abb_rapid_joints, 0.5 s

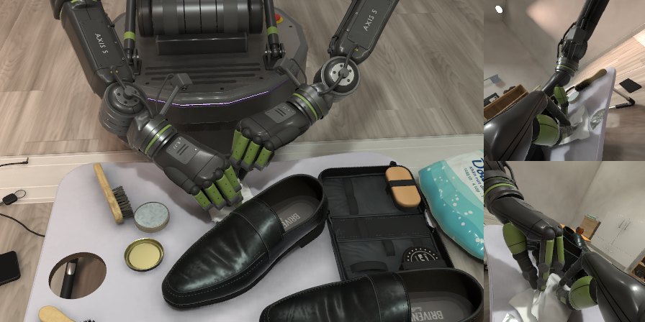R joints 40 2 -49 33 -69 27 104, 582 39 278, 13 44 -89, 68 61 40, 0, tips 15 37 124, 16 56 125, 6 44 74, -10 40 66, -22 39 59. L joints 44 29 -84 60 -3 21 54, 530 52 292, 27 -44 -86, -46 73 -51, 0, tips 14 -39 125, 17 -51 125, 7 -44 73, -10 -40 65, -22 -39 59. Torso joints 20. Camera 1152 13 883, -74 5 -67, 7 100 0
T_ROB_R: MoveAbsJ [40.4,2.3,-48.5,32.6,-69.1,27.4,103.9], vmax, fine, tool0;
T_ROB_R: g_MoveTo 0.0;
T_ROB_R: Set_thumb [15.1,37.4,123.9];
T_ROB_R: Set_index [16.1,56.1,125.2];
T_ROB_R: Set_middle [6.3,43.6,74.2];
T_ROB_R: Set_ring [-9.9,40.0,65.8];
T_ROB_R: Set_little [-21.7,39.3,59.5];
T_ROB_L: MoveAbsJ [44.2,28.9,-83.7,60.4,-2.7,20.6,53.9], vmax, fine, tool0;
T_ROB_L: g_MoveTo 0.0;
T_ROB_L: Set_thumb [14.3,-39.4,125.0];
T_ROB_L: Set_index [16.6,-51.1,125.5];
T_ROB_L: Set_middle [6.6,-43.8,73.1];
T_ROB_L: Set_ring [-9.9,-40.2,65.3];
T_ROB_L: Set_little [-21.5,-39.0,58.9];
Set_torso [19.9];

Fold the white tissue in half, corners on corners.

T_ROB_R: MoveAbsJ [40.3,2.1,-48.2,32.2,-68.9,27.5,103.4], vmax, fine, tool0;
T_ROB_R: g_MoveTo 5.2;
T_ROB_R: Set_thumb [12.1,29.7,126.0];
T_ROB_R: Set_index [16.1,56.3,125.1];
T_ROB_R: Set_middle [6.1,43.6,73.9];
T_ROB_R: Set_ring [-9.9,40.0,66.3];
T_ROB_R: Set_little [-21.0,39.3,59.5];
T_ROB_L: MoveAbsJ [44.2,28.9,-83.7,60.3,-2.7,20.6,53.9], vmax, fine, tool0;
T_ROB_L: Set_thumb [15.9,-50.4,121.0];
T_ROB_L: Set_index [18.5,-41.0,121.7];
T_ROB_L: Set_middle [6.6,-43.9,67.1];
T_ROB_L: Set_ring [-9.8,-40.1,59.4];
T_ROB_L: Set_little [-20.6,-39.6,54.9];
